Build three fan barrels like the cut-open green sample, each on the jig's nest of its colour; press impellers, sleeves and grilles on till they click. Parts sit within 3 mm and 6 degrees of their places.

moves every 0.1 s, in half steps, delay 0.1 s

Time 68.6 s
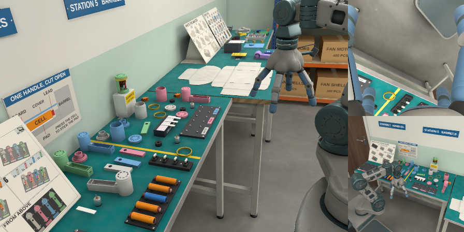C526 R584596468500600500446500416160t500407658i593500658m500593658r407500658e626535409

hold
R500496500
R500482500e500484500
R500466500e500466500
R500454500e500456500
R500448500e500456500
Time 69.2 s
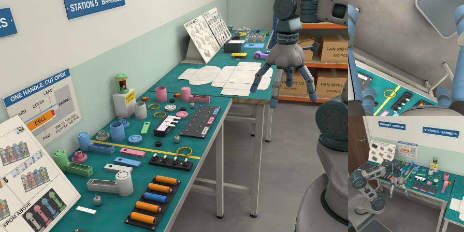C526 R584591468500600500446500416160t500407658i593500658m500593658r407500658e626532409

R500450500e500456500
R500456500e500456500
R500458500e500456500
R500456500e500456500
R500460500e500456500
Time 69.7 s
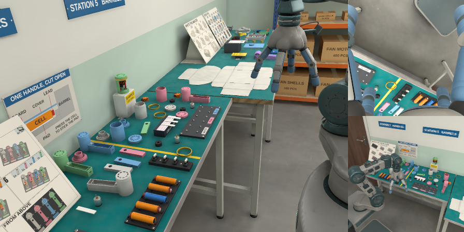C526 R584578468500600500446500416160t500407658i593500658m500593658r407500658e626520409

R500472500e500458500
R500486500e500476500
hold
hold
hold
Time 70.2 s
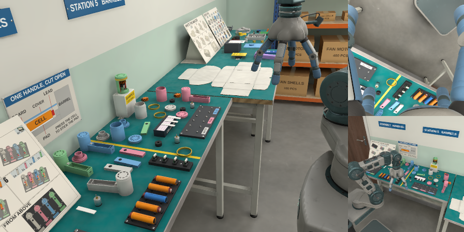C526 R584573468500600500446500416160t500407658i593500658m500593658r407500658e626512409

hold
hold
B501500495
B503500487
B504500476
B506500467
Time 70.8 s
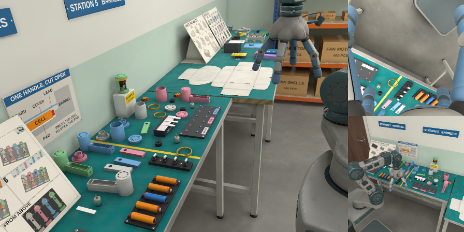C526 R585573469500600500444500417160t500407658i593500658m500593658r407500658e626512410

B508500459
B510500451
R501500501 B511499444
B512499437
B513499432
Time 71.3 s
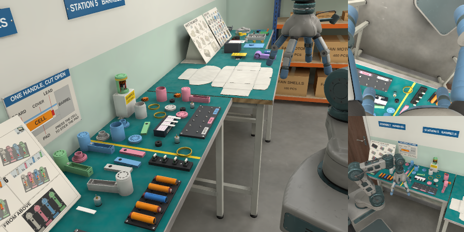C526 R598573477500600500430500428160t500407658i593500658m500593658r407500658e627512411

B514499428
B515499424
B516499421
B516499419
B516499418
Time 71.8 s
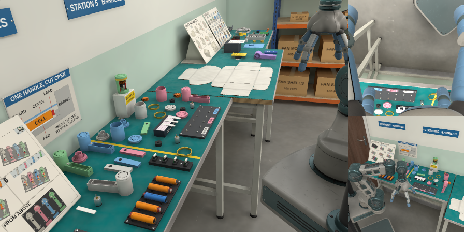C526 R621573484500600500413500451160t500407658i593500658m500593658r407500658e630512412

B516499419
B515499421
B515499425
B514499429
B513499434
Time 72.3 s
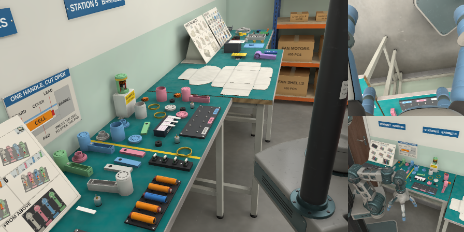C526 R645573484500600500402500478160t500407658i593500658m500593658r407500658e633512413

B512499439
B511499446
B509499454
B507499463
B505499472
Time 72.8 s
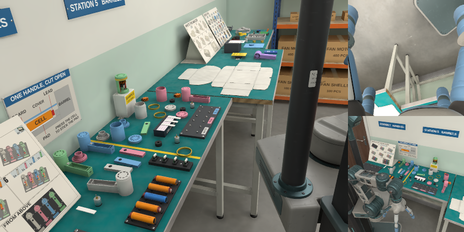C526 R662573480500600500400500499160t500407658i593500658m500593658r407500658e636512413

R499500501 B504499481
B502499490
B502500499
R499500499 B504500509
B507500519
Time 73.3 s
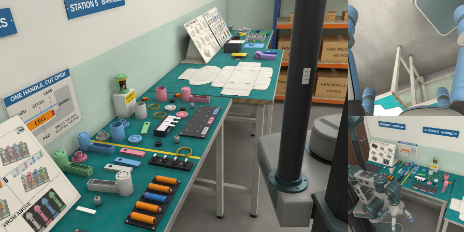C526 R666573479500600500400500504160t500407658i593500658m500593658r407500658e636512413

B511500529
R499500501 B515500538
B519500546
B523501554
R499500501 B526501562
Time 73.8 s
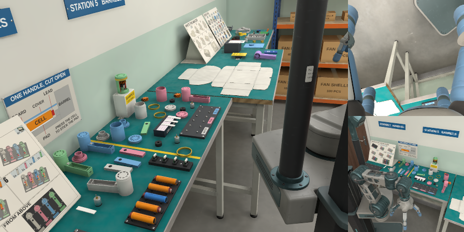C526 R656573494500600500400500491160t500407658i593500658m500593658r407500658e635512423

B528501568
B530502573
B532502579
R499500501 B534503582
B535503583
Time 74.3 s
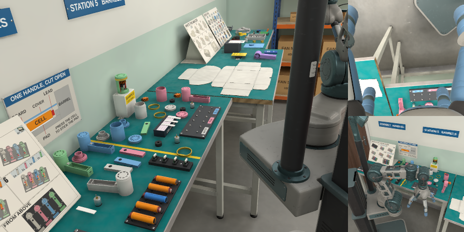C526 R629573520500600500406500466160t500407658i593500658m500593658r407500658e628512446

B535503584
B535503583
B535503582
B534503579
B532503575
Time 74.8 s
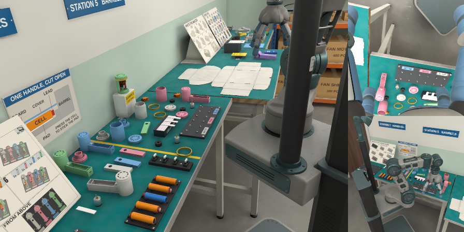C526 R594573539500600500419500441160t500407658i593500658m500593658r407500658e612512469

B530503570
B528502563
B525502556
B522502550
B519502543
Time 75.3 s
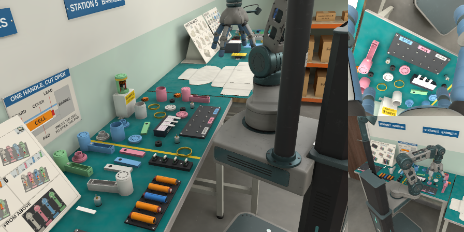C526 R555573547500600500439500421160t500407658i593500658m500593658r407500658e593512484

B515501533
B511501524
B507501516
R503500500 B504501509
hold
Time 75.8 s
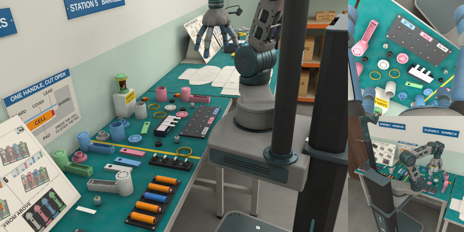C526 R540573548500600500447500415160t500407658i593500658m500593658r407500658e583512490

hold
hold
hold
R476508495500504500500t500503500i497500500m500497500r503500500 B500500500
R450516486500508500500t500512500i488500500m500488500r512500500
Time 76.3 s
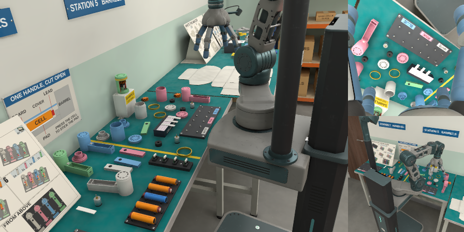C526 R540573548500600500447500415160t500407658i593500658m500593658r407500658e583512490

R422526479500512500500
R408530476500514500500t500511500i489500500m500489500r511500500
R401534474500516500500t500511499i490500499m500490499r510500499
R401534474500516500500t500511500i489500500m500489500r511500500
R401534474499516501500t500511500i489500500m500489500r511500500
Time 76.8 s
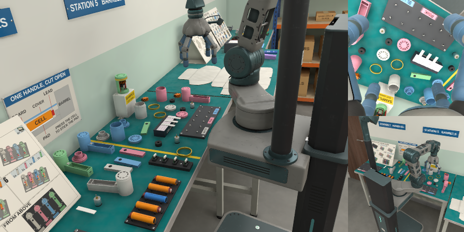C526 R518581542501600500437501422133t500425658i577500658m500577658r423500658e574511496

R399534475500516503500t500512500i489500500m500489500r511500500
R399536475501516501500t500512500i489500500m500489500r511500500
R399536475501516501500t500511500i489500500m500489500r511500500
R399536478500516503500t500512500i489500500m500489500r511500500
R399536478500516503500t500512500i489500500m500489500r511500500
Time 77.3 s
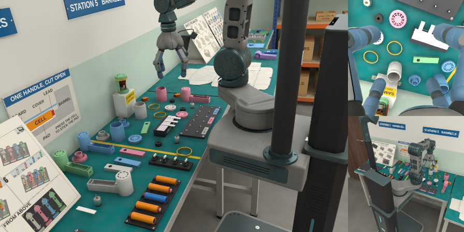C526 R491590536501600500426501433100t500442658i561500658m500561658r439500658e555509503

R399536481500516503500t500512500i488500500m500488500r512500500
R399538481501516501500t500512500i488500500m500488500r512500500
R399538484501516501500t500512500i488500500m500488500r512500500
R400540485500516503500t500513500i487500500m500487500r513500500
R400542488500516503500t500511500i487500500m500487500r513500500
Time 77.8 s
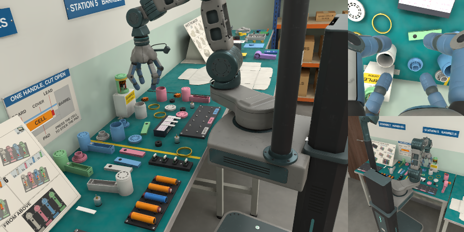C526 R465600531501600500417501444064t500461658i544500658m500544658r456500658e530510506

R400544491501516501500t500506500i487500500m500487500r513500500
R405544494501514501500t500504498i494500498m500494498r506500498
R414542497500514503500t500515494i479500491m500479491r521500491
R432534502500512503500t500506498i491500497m500491497r509500497
R453526505501508501500t500512496i480500492m500480492r520500492
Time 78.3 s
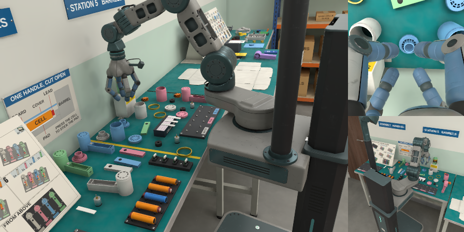C526 R440612528501600500410501456029t500477654i525500654m500525654r475500654e505518508

R476514506t500492503i508500504m500508504r492500504
R493504504
Rt500490504
hold
R500504500i502500501m500502501r498500501
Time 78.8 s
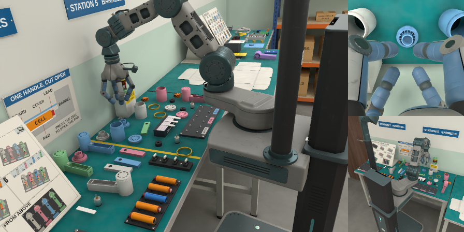C526 R436614529500600500409500458038t500471657i528500657m500528657r472500657e499521508

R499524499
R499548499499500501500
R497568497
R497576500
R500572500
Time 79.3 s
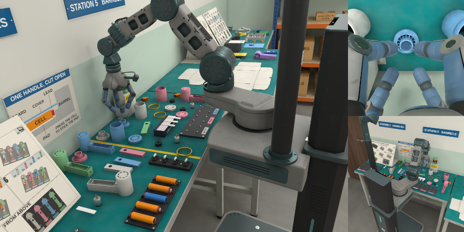C526 R435625529500600500409500458040t500470658i529500657m500530657r470500657e496524509

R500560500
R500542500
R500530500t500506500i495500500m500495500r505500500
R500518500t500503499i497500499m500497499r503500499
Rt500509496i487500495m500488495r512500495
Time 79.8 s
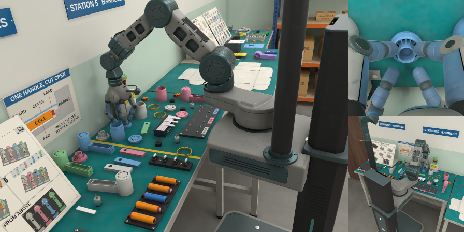C526 R435638529500600500409500458036t500473658i528500657m500528657r472500657e490529511

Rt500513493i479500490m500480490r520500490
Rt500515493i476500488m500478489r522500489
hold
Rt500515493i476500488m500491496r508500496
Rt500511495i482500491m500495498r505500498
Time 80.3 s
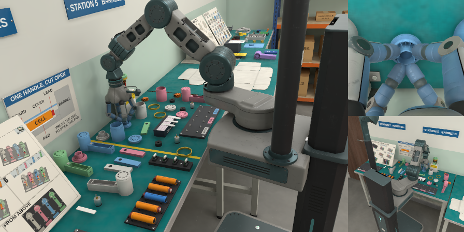C526 R435638529500600500409500458016t500475656i525500656m500511650r489500649e490529511

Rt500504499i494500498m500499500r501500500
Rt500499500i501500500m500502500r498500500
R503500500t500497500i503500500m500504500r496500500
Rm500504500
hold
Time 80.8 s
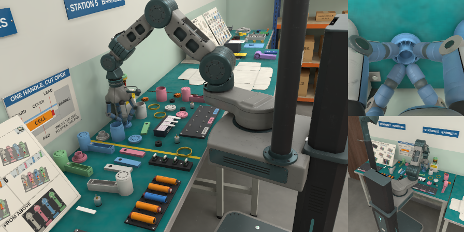C526 R435638529500600500409500458021t500473656i527500657m500513650r487500650e490529511

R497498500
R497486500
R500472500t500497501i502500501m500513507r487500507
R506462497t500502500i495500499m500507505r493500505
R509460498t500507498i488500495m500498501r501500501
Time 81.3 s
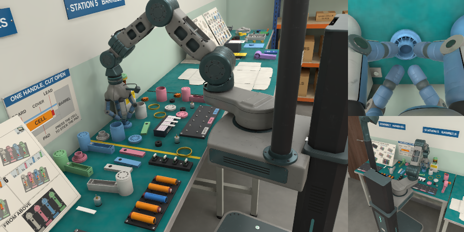C526 R435634529500600500409500458031t500471656i529500657m500520653r480500653e491528511

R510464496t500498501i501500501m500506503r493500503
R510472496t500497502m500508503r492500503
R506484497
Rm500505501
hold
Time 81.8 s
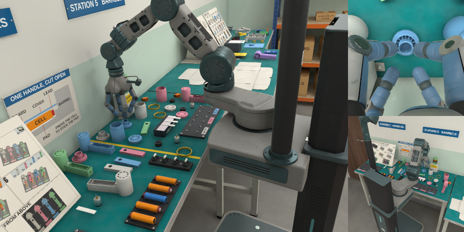C526 R438627528500600500409500458039t500470658i528500657m500529657r472500657e496524509

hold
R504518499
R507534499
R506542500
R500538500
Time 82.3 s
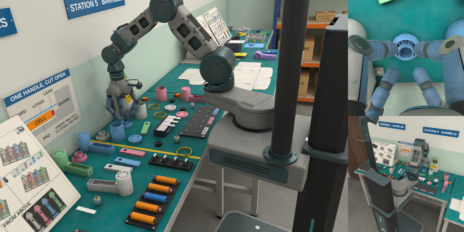C526 R438631528500600500409500458040t500470658i529500657m500530657r471500658e495525510

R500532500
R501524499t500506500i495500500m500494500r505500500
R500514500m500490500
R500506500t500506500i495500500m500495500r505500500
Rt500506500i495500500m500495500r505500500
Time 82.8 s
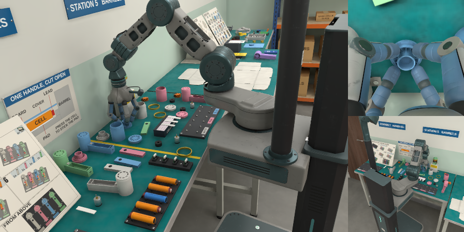C526 R438639528500600500409500458029t500475658i525500658m500524657r474500658e492528511

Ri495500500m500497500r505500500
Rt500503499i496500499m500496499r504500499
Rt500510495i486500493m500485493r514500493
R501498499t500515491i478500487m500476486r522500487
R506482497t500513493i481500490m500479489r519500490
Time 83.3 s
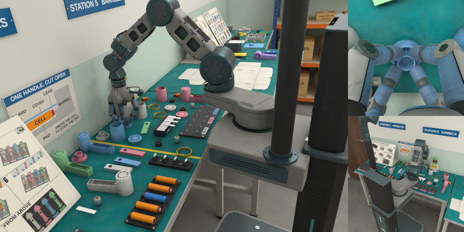C526 R438639528500600500409500458022t500480657i520500657m500521657r479500657e492528511

R516466496t500515492i479500488m500476486r521500488
R540452493t500518490i475500485m500472483r525500485
R567448493i474500485m500471483r526500485
R588452498t500518490m500471482
R600462506e593460502
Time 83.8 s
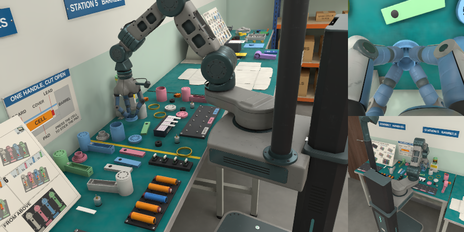C526 R446630526499600500409499458020t500481656i519500656m500520657r480500656e501520509

R605474515t500517491m500471482r526500484e593468507
R608484524e589474508
R606494528e583480508
R606500531e577484508
R606506533e573488509
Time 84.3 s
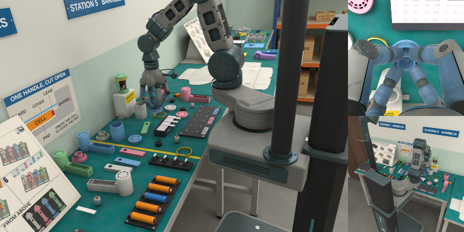C526 R476623531499600500409499458020t500481656i519500656m500520657r480500656e525512510

R603510536
R602514537
R602514537e566498516
R603516539e571500522
R603518539e571502525
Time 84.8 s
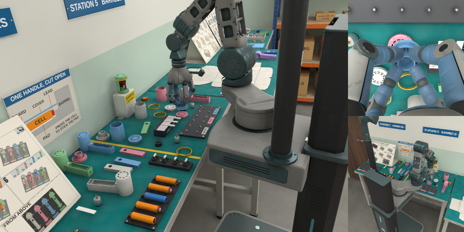C526 R503627541499600500409499458020t500481656i519500656m500520657r480500656e544510513

R596518537e566504522
R588518534e559506517
R568518524e545508513
R547516516e529506511
R524510508
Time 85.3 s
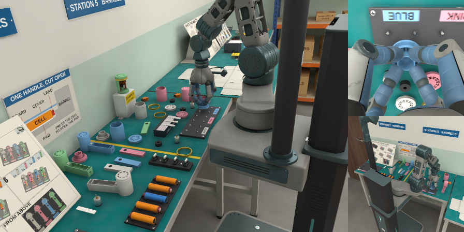C526 R525631549500600500409500458020t500481656i519500656m500520657r480500656e560511518

hold
hold
hold
R500506500
R499512499
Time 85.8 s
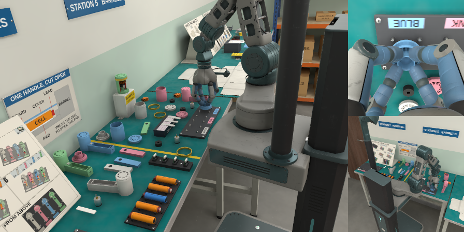C526 R528633550500600500409500458020t500481656i519500656m500520657r480500656e562512519

R499516499
R500514500e498508507
R500512500
R501508499
hold
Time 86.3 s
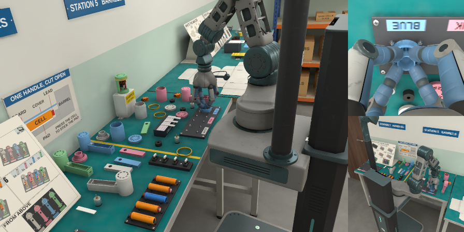C526 R528636549500600500409500458020t500481656i519500656m500520657r480500656e560513521

hold
R500502500t500516492m500471482
hold
Rt500512494i480500489m500477487r520500489
Rt500504498i493500497m500492496r507500497
R500500500t500499500i501500500m500501500r499500500
Rt500497500i503500500m500503500r497500500
Rt500495500i505500500m500505500r495500500
Rt500492500i508500500m500508500r492500500
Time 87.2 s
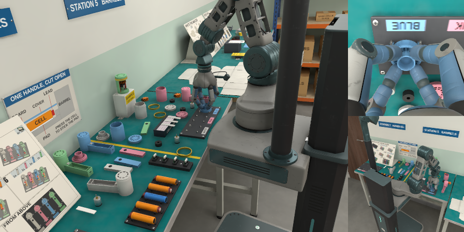C526 R527636549500600500409500458025t500478657i522500657m500522657r478500657e560513521

R500496500t500493501
R494482497r496500501
R486466491
R462458476500502500500
R435462459
